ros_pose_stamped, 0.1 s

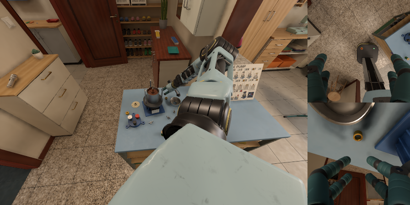R 363 -658 89, 54 -15 -83, 28 96 0, 28, tips 19 -22 131, 19 22 131, -19 21 131, -19 -21 131. L 440 181 560, 0 0 -100, 0 -100 0, 112, tips 19 66 131, 19 -66 131, -19 -66 131, -19 66 131. Base. Head -57 50. Camera 95 -67 699, 35 -54 -77, -83 -55 0
right_pose: {position: {x: 0.3626, y: -0.6583, z: 0.0891}, orientation: {x: 0.136, y: 0.947, z: -0.040, w: 0.288}}
right_gripper: {position: 0.0278}
right_thumb: {thumb_x: 0.0189, thumb_y: -0.0219, thumb_z: 0.1309}
right_index: {index_x: 0.0186, index_y: 0.0221, index_z: 0.1313}
right_middle: {middle_x: -0.0186, middle_y: 0.0210, middle_z: 0.1313}
right_ring: {ring_x: -0.0186, ring_y: -0.0213, ring_z: 0.1313}
left_pose: {position: {x: 0.4405, y: 0.1813, z: 0.5602}, orientation: {x: -1.000, y: 0.000, z: 0.001, w: 0.001}}
left_gripper: {position: 0.1117}
left_thumb: {thumb_x: 0.0186, thumb_y: 0.0661, thumb_z: 0.1310}
left_index: {index_x: 0.0186, index_y: -0.0661, index_z: 0.1310}
left_middle: {middle_x: -0.0186, middle_y: -0.0661, middle_z: 0.1310}
left_ring: {ring_x: -0.0186, ring_y: 0.0661, ring_z: 0.1310}
base: {forward: 0.0000, left: 0.0000, turn_left: 0.000}
head: {pan: -0.988, tilt: 0.870}

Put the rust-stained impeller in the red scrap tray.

right_pose: {position: {x: 0.3640, y: -0.6517, z: 0.1518}, orientation: {x: 0.190, y: 0.938, z: -0.056, w: 0.285}}
right_gripper: {position: 0.0275}
right_thumb: {thumb_x: 0.0190, thumb_y: -0.0221, thumb_z: 0.1309}
right_index: {index_x: 0.0186, index_y: 0.0216, index_z: 0.1315}
right_middle: {middle_x: -0.0186, middle_y: 0.0216, middle_z: 0.1314}
right_ring: {ring_x: -0.0186, ring_y: -0.0214, ring_z: 0.1314}
left_pose: {position: {x: 0.4403, y: 0.1813, z: 0.5602}, orientation: {x: -1.000, y: 0.000, z: 0.001, w: 0.001}}
base: {forward: 0.0000, left: -0.0001, turn_left: -0.001}
